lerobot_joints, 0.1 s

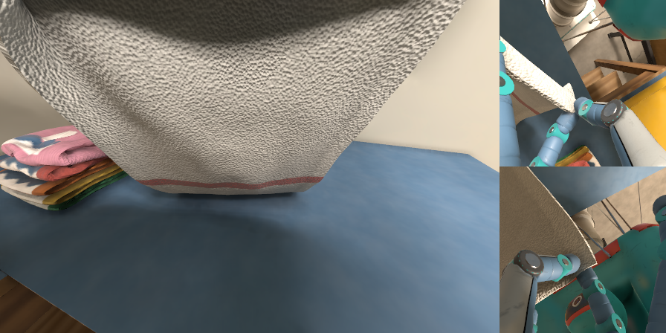R joints 100 41 -65 105 129 -101 -96, 297 -80 309, -38 -5 -93, -92 -12 38, 0, tips 0 -13 121, 76 0 121, 0 0 123, -76 0 122. L joints 92 58 -58 122 -47 97 -83, 264 156 307, -39 -5 -92, -91 -11 39, 0, tips 0 -2 121, 84 0 118, 0 -14 121, -84 0 118. Torso joints 437. Base. Head 6 31. Camera 166 9 252, 85 9 -52, 10 -99 0
{"right_j1.pos": 100.0, "right_j2.pos": 40.5, "right_j3.pos": -64.8, "right_j4.pos": 105.4, "right_j5.pos": 129.4, "right_j6.pos": -100.8, "right_j7.pos": -95.7, "right_grip.pos": 0, "right_thumb_x.pos": 0.0, "right_thumb_y.pos": -12.6, "right_thumb_z.pos": 120.6, "right_index_x.pos": 75.8, "right_index_y.pos": 0.0, "right_index_z.pos": 121.5, "right_middle_x.pos": 0.0, "right_middle_y.pos": 0.0, "right_middle_z.pos": 123.3, "right_ring_x.pos": -75.6, "right_ring_y.pos": 0.0, "right_ring_z.pos": 121.8, "left_j1.pos": 92.3, "left_j2.pos": 58.2, "left_j3.pos": -58.2, "left_j4.pos": 121.6, "left_j5.pos": -46.9, "left_j6.pos": 97.4, "left_j7.pos": -83.4, "left_grip.pos": 0, "left_thumb_x.pos": 0.0, "left_thumb_y.pos": -1.6, "left_thumb_z.pos": 121.1, "left_index_x.pos": 84.2, "left_index_y.pos": 0.0, "left_index_z.pos": 118.1, "left_middle_x.pos": 0.0, "left_middle_y.pos": -14.1, "left_middle_z.pos": 120.7, "left_ring_x.pos": -84.1, "left_ring_y.pos": 0.0, "left_ring_z.pos": 118.1, "t1.pos": 437.0, "forward.pos": 0.0, "left.pos": 0.0, "turn_left.pos": 0.0, "pan.pos": 5.8, "tilt.pos": 31.5}

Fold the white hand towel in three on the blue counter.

{"right_j1.pos": 99.2, "right_j2.pos": 40.3, "right_j3.pos": -64.9, "right_j4.pos": 106.0, "right_j5.pos": 130.0, "right_j6.pos": -100.4, "right_j7.pos": -95.2, "right_grip.pos": 0, "right_thumb_x.pos": 0.0, "right_thumb_y.pos": 9.1, "right_thumb_z.pos": 105.3, "right_index_x.pos": 76.2, "right_index_y.pos": 0.0, "right_index_z.pos": 121.1, "right_middle_x.pos": 0.0, "right_middle_y.pos": -35.0, "right_middle_z.pos": 88.4, "right_ring_x.pos": -75.4, "right_ring_y.pos": 0.0, "right_ring_z.pos": 121.7, "left_j1.pos": 91.2, "left_j2.pos": 58.4, "left_j3.pos": -58.3, "left_j4.pos": 122.4, "left_j5.pos": -46.3, "left_j6.pos": 96.8, "left_j7.pos": -83.2, "left_grip.pos": 0, "left_thumb_x.pos": 0.0, "left_thumb_y.pos": -23.4, "left_thumb_z.pos": 102.2, "left_index_x.pos": 83.9, "left_index_y.pos": 0.0, "left_index_z.pos": 118.5, "left_middle_x.pos": 0.0, "left_middle_y.pos": 18.1, "left_middle_z.pos": 96.1, "left_ring_x.pos": -83.9, "left_ring_y.pos": 0.0, "left_ring_z.pos": 118.5, "t1.pos": 437.0, "forward.pos": 0.0, "left.pos": 0.0, "turn_left.pos": 0.0, "pan.pos": 5.8, "tilt.pos": 31.5}
